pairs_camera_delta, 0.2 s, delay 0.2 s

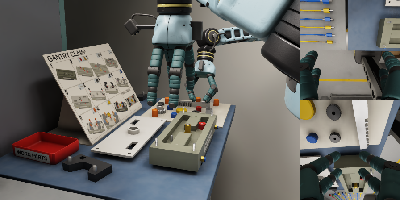R 177 -7 1097, -16 98 -13, 92 10 -38, 33, tips 18 -25 131, 19 24 131, -19 25 131, -19 -24 131. L 42 -18 567, 0 96 27, 33 -25 91, 112, tips 19 66 131, 19 -66 131, -19 -66 131, -19 66 131. Base. Camera 370, 0 -96 -26

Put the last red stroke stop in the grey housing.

R: position x=+1 y=-13 z=+71 rotation rx=+0.2 ry=+38.4 rz=+10.5 grip=-1 thumb thumb_x=+0 thumb_y=+0 thumb_z=+0 index index_x=+0 index_y=+0 index_z=+0 middle middle_x=+0 middle_y=+0 middle_z=+0 ring ring_x=+0 ring_y=+0 ring_z=+0 | L: position x=+0 y=+0 z=+0 rotation rx=+0.0 ry=+0.0 rz=+0.1 | base forward=+0 left=+0 turn_left=+0.0
